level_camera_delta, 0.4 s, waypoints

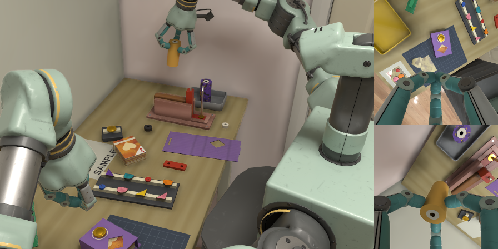R -28 538 1206, -22 96 18, -14 15 -98, 32, tips 0 -26 132, 20 12 133, -19 11 132. L -169 508 515, 7 97 25, 24 -26 93, 0, tips 0 7 146, 6 -5 147, -7 -4 147. Base. Camera 744, 1 56 83, 100 -2 0

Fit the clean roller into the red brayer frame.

R572506421499472495485t500508495i486493491m511493494 L500500500t500497498i496503497m504502497 B500500500
